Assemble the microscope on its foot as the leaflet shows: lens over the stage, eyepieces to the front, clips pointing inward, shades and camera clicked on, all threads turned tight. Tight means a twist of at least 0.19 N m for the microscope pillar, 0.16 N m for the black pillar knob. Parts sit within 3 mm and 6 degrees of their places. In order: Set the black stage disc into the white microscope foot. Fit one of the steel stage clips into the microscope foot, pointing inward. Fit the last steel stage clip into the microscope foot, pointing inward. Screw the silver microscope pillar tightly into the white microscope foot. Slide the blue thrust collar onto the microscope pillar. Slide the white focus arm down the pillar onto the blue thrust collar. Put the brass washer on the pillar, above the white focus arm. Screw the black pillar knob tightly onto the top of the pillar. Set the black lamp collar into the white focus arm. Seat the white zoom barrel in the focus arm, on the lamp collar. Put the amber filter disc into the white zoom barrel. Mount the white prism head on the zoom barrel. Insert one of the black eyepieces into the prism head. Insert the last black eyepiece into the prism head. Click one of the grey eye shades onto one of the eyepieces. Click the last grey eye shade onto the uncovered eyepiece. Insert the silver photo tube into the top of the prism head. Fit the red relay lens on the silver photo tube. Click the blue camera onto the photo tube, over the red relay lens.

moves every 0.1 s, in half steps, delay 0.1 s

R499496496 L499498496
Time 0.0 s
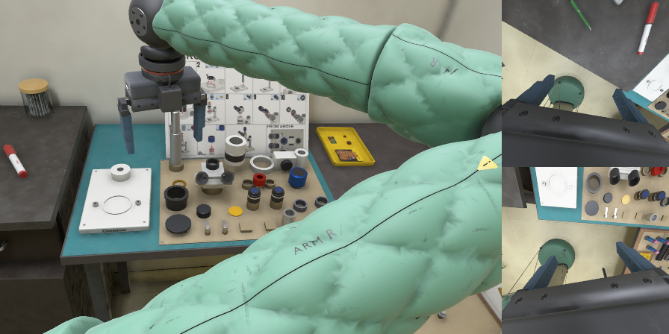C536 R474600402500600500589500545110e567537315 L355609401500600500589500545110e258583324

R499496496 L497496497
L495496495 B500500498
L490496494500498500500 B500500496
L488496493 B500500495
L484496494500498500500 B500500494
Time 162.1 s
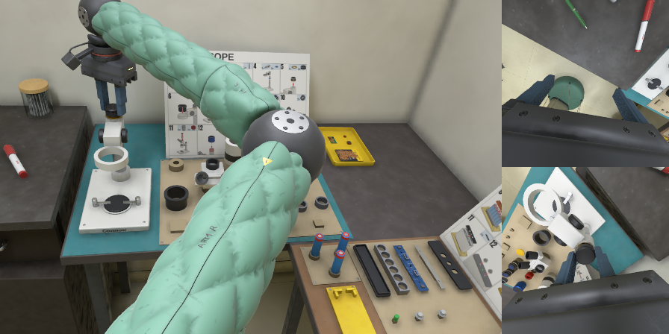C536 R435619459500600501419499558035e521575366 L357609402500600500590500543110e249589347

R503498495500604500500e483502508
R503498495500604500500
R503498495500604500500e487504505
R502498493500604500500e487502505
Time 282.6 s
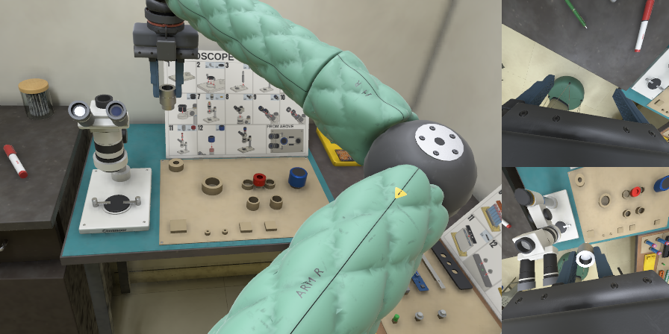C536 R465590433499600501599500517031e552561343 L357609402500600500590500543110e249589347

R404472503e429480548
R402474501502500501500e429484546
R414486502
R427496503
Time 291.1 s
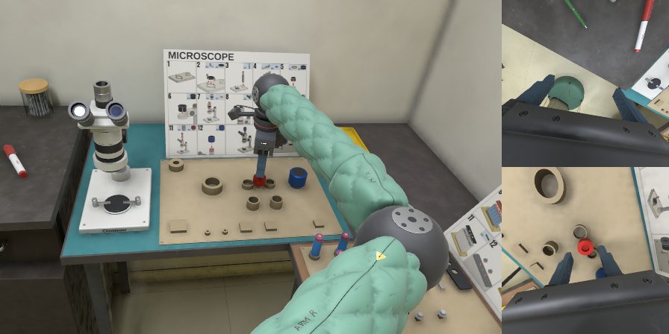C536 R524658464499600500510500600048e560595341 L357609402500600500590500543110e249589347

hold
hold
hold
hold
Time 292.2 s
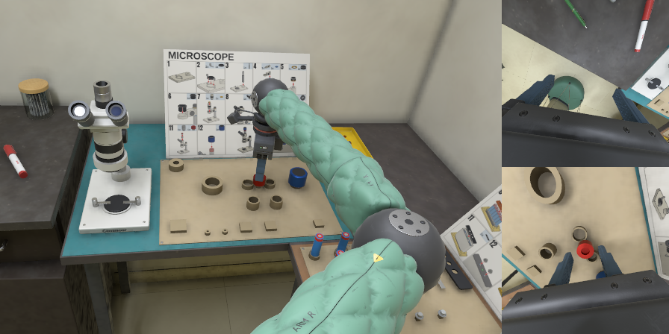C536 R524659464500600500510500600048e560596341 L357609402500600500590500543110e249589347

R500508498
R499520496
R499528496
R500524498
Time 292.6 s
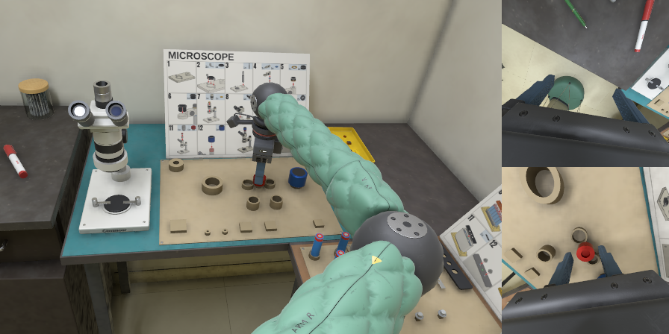C536 R523663463500600500510500600048e560598341 L357609402500600500590500543110e249589347

R498512499
hold
hold
R501496498501500498460
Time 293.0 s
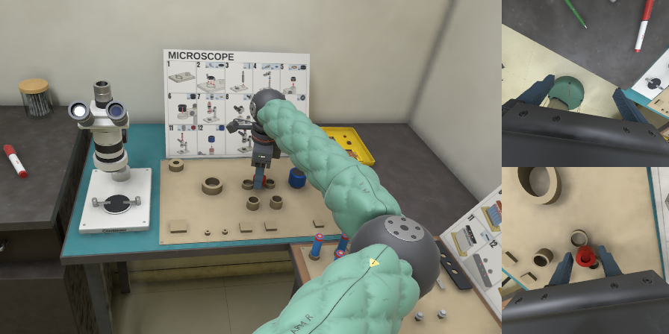C536 R523665464500600500510500600048e560599341 L357609402500600500590500543110e249589347

R501496498500500498460e483500514
R500496498500500500460
R498496499500500500490
R500498498500500500490
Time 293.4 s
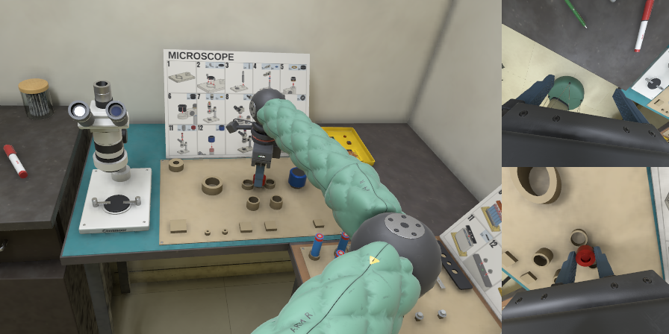C536 R523665464500600500510500600033e560598341 L357609402500600500590500543110e249589347

R500496498500500500490
hold
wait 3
R497496497
R495492497
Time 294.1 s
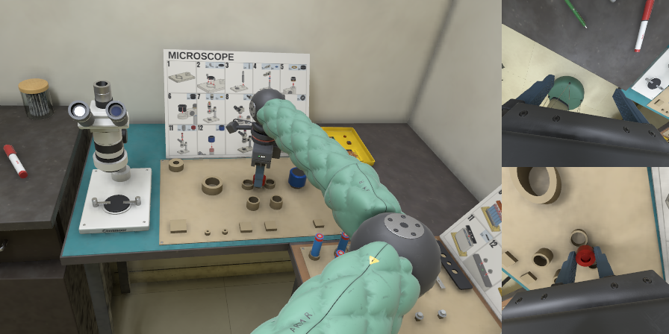C536 R523665463500600500510500600033e559598342 L357609402500600500590500543110e249589347

R497484497
R497470497
R493446496500504500500
R484426492500510500500
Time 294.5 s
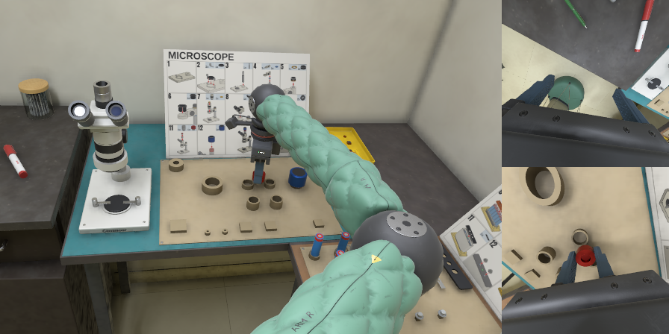C536 R522659463500600500511500599033e560596341 L357609402500600500590500543110e249589347

R466414486500516500500e486468512 Le508508508
R450410481500520502500e483464516
R443410479500524502500e483466514
R443412479500526500500
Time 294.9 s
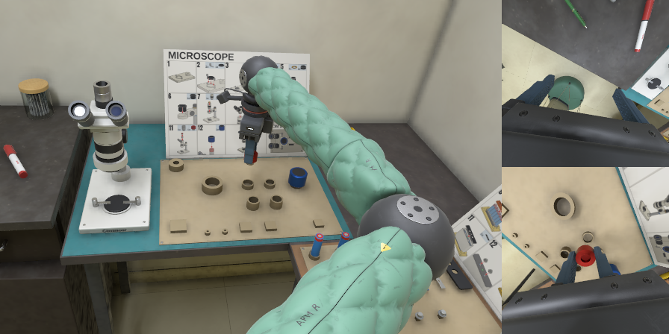C536 R513640460500600501525499597033e560587341 L357609401500600500590500543110e249589347

R443410479500526500500
R443412479499524502500
R443412477499524502500
R443414479500524500500e470462522
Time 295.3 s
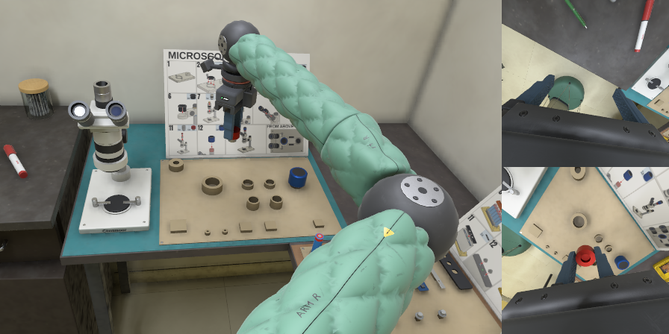C536 R502624456499600500541500591033e559582342 L357609402500600500590500543110e249589347

R441414477500526500500
R439418476500528500500
R432420475500530502500
R430426474500530502500
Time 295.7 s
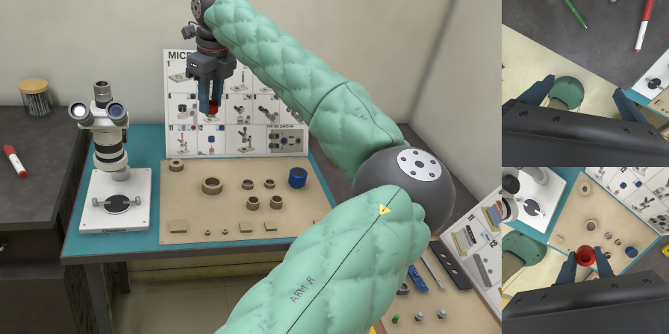C536 R486604451499600501562500579033e554571344 L357609401500600500590500543110e249589347

R427432472499532502500e463470524
R423438469498534500500e459466525
R423446469500534500500e459472525
R421452470500534502500e459478525
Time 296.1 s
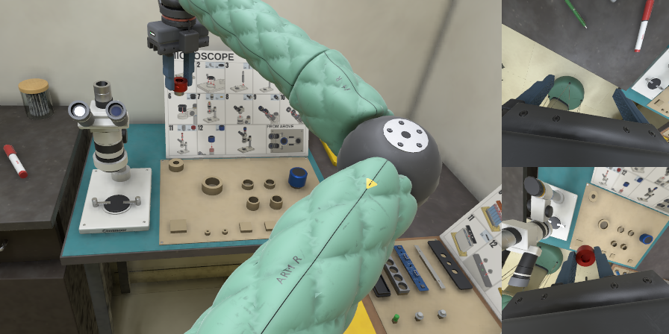C536 R472592446499600501578500563033e549565347 L357609402500600500590500543110e249589347

R423458471500534502500e457478525
R423464471500534502500
R421468470500536502500
R423472469500536502500
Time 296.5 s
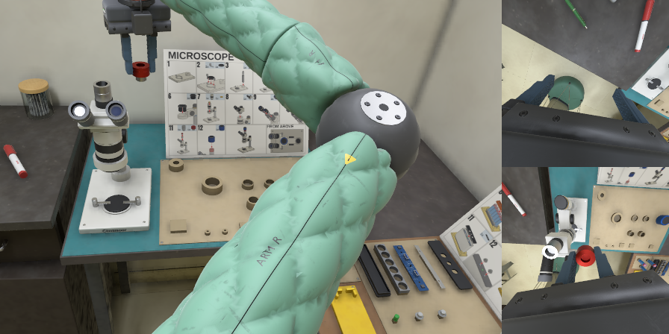C536 R451583439498600502593501537033e540558351 L357609402500600500590500543110e249589347

R429480472500532500500e456486523
R436492474498528500500e458490523
R463510484499518502500e475504516
R490520494500506502500
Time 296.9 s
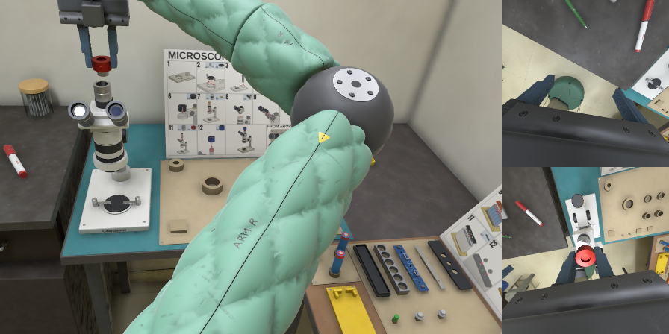C536 R438582435499600502599501517033e534554354 L357609402500600500590500543110e249589347

R503512497
R503502497
hold
hold
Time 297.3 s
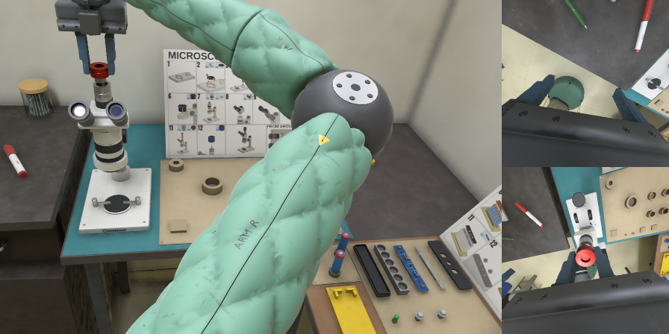C536 R438584435498600502599501517033e534555354 L357609402500600500590500543110e249589347

hold
hold
R506498499
R508498498
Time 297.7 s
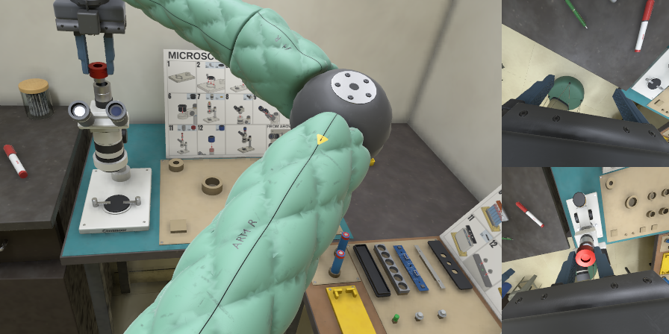C536 R438584435498600502599501517033e534555354 L357609402500600500590500543110e249589347

hold
hold
hold
hold
hold
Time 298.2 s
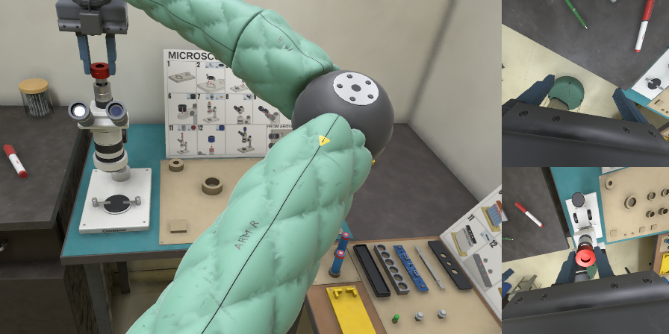C536 R439584435498600502599501517033e535555354 L357609402500600500590500543110e249589347

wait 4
R501498498
R501500498501500498500
R501504498
R501504498
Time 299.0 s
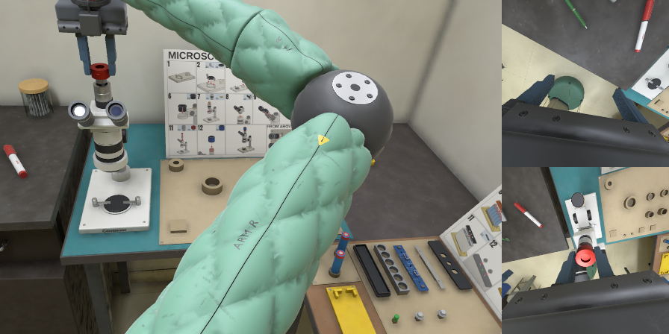C536 R439585435499600503599500517033e535555354 L357609402500600500590500543110e249589347

R501504498
R501502498
R503502497
R503502497
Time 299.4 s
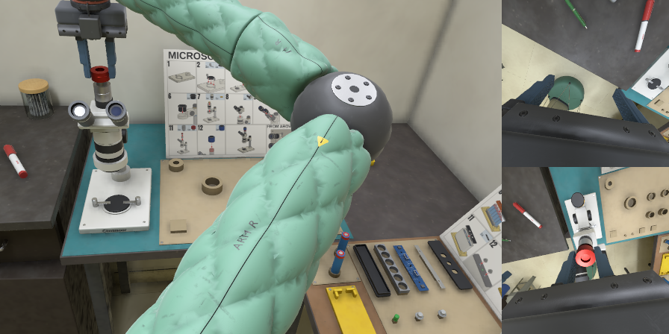C536 R439586435500600503599500517033e535556354 L357609402500600500590500543110e249589347

hold
hold
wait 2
R501502496
R501506496
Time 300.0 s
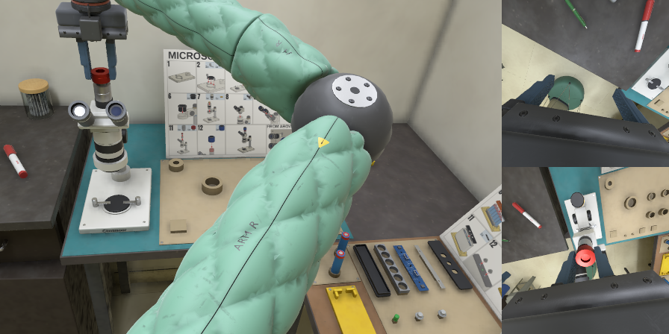C536 R439587435500600503599500517033e535557354 L357609402500600500590500543110e249589347

R501506498
R501504498
hold
hold
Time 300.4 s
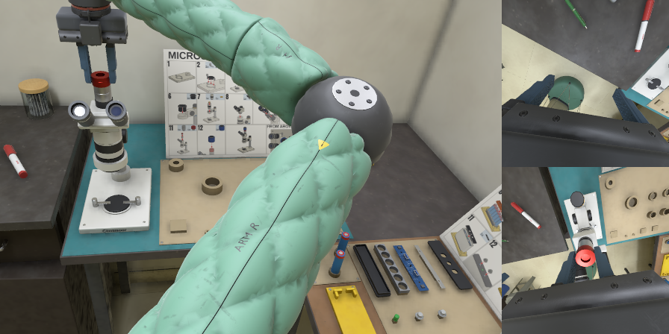C536 R439588435500600503599500517033e535557354 L357609402500600500590500543110e249589347

R501498498500500500512
hold
hold
hold
hold
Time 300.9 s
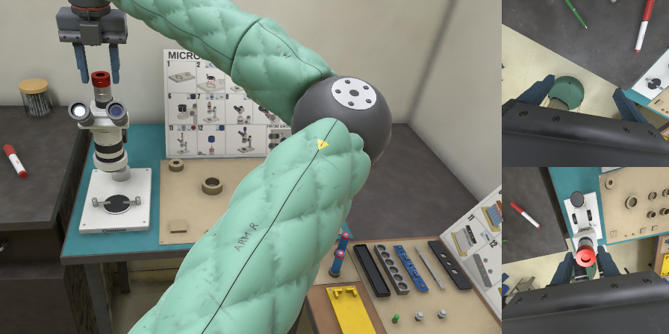C536 R438589435500600502599500517045e535557354 L357609402500600500590500543110e249589347

hold
R503484497
R508468498
R523450503
R546444509500500500518
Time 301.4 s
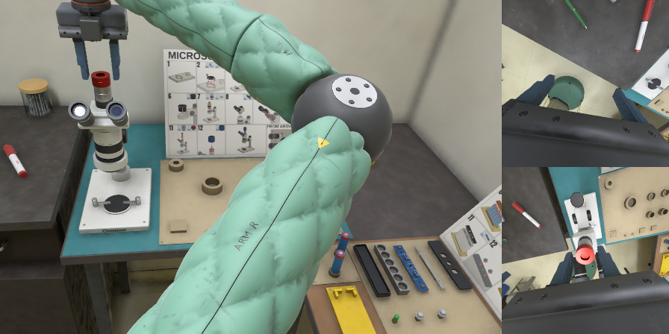C536 R439584435500600502599500517045e535555354 L357609402500600500590500543110e249589347

R574464517e518496487
R594494524e529510485
R606510530e532522486
R604516530498500500500e528526489
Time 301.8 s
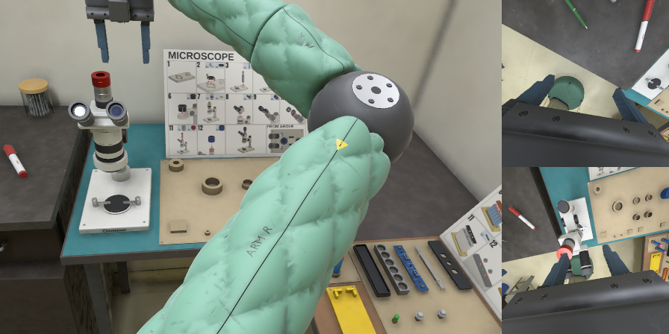C536 R456579440499600502599500517063e543556349 L357609401500600500590500543110e249589347

R602518529e526524489
R597522526e524524490
R599528525e522526490
R597534526
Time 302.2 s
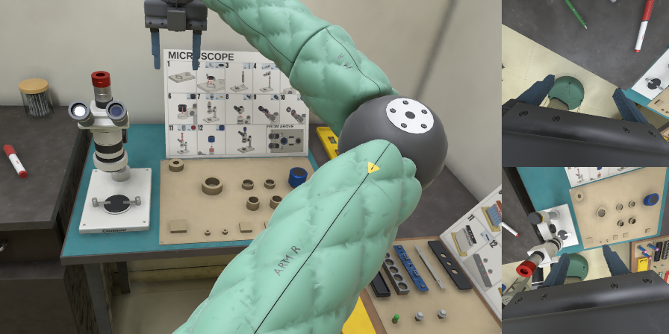C536 R478584447499600501599501517063e551560344 L357609402500600500590500543110e249589347

R593540527
R591548525
R589556526e512534499
R582558523500500498500e507532502
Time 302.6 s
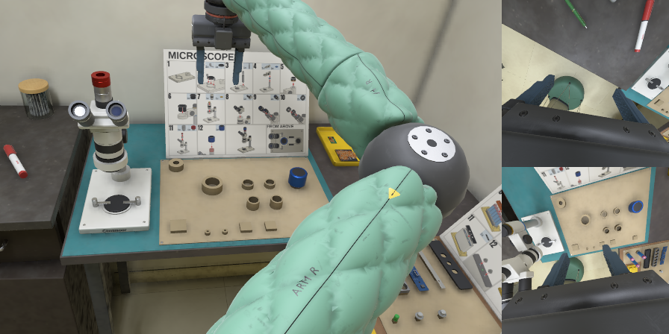C536 R499595453499600501599501517063e557566341 L357609402500600500590500543110e249589347

R579564522e505532503
R575568519
R571570520
R571572520
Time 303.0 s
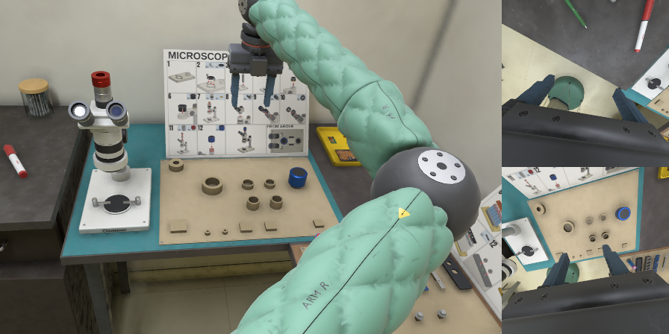C536 R516610458500600500599500517063e560573339 L357609402500600500590500543110e249589347

R571574520
R570574518e492536516
R570574518e488534519
R571572520e486538518
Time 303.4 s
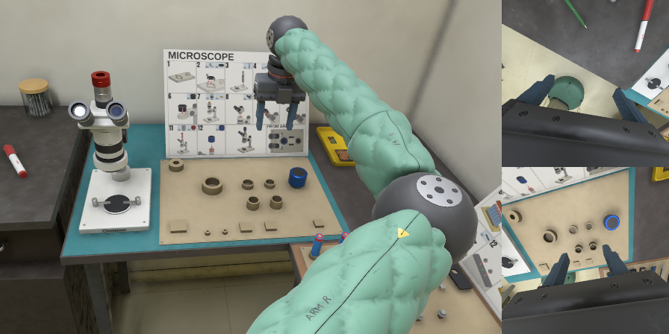C536 R532627463500600500599500517063e562581338 L357609402500600500590500543110e249589347

R569574520e481540523
R562572518500500500500
R550576512
R533570508
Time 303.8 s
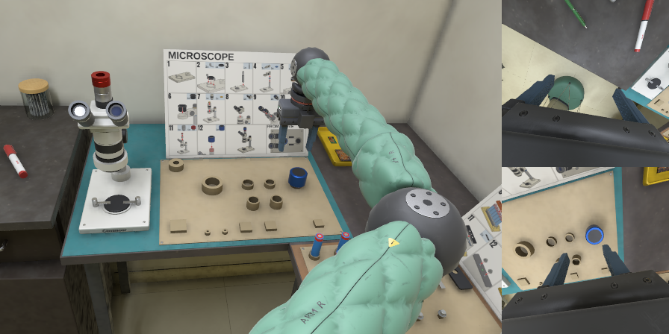C536 R545642467499600500599501517063e561586340 L357609401500600500590500543110e249589347

R515552503
R504530499
R499512496
R497500497
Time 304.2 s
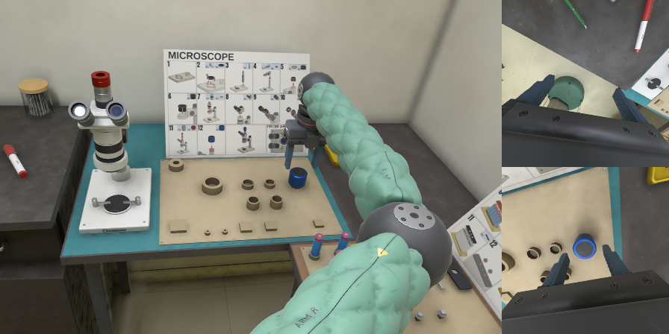C536 R550655468500600500599500517063e561593341 L358609402500600500590500543110e249589347

hold
hold
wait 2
R497496497
R495494497
